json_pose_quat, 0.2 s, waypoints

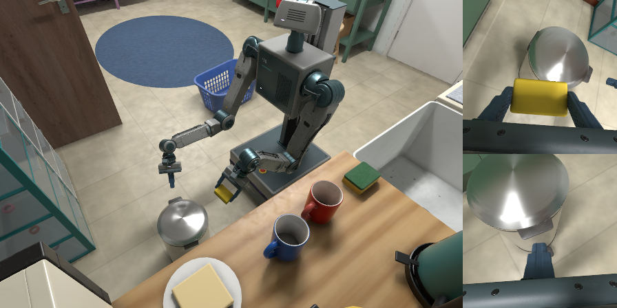R 724 -69 410, 29 54 -79, 88 -47 0, 0. L 577 205 552, 55 -9 -83, 22 -95 24, 79. Camera 939 760 1548, -39 -54 -74, -81 58 0
{"right": {"position": [0.724, -0.069, 0.410], "rotation": [0.167, -0.813, -0.485, -0.276], "gripper": 0.000}, "left": {"position": [0.577, 0.205, 0.552], "rotation": [0.088, 0.946, 0.141, 0.279], "gripper": 0.079}}

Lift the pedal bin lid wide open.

{"right": {"position": [0.728, -0.065, 0.353], "rotation": [0.166, -0.812, -0.486, -0.276]}, "left": {"rotation": [0.087, 0.946, 0.143, 0.279], "gripper": 0.069}}
